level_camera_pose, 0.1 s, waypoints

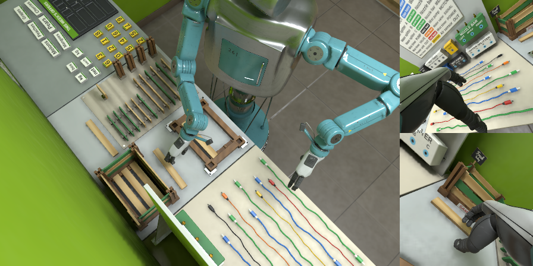R -89 1428 476, -5 100 -3, -78 -6 -62, 43, tips 15 18 124, 24 76 125, 6 76 126. L 372 1257 357, 0 100 0, 49 0 87, 96, tips 15 12 123, 21 -106 124, 4 -106 125. Base. Camera 1476, 0 92 38, 100 0 0
R478857369495600497422494438043t500500500i500500500m500500500 L593814339500600500549500587096t500500500i500500500m500500500 B500500500

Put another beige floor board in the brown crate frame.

R469862361498600498421497438044i500501500
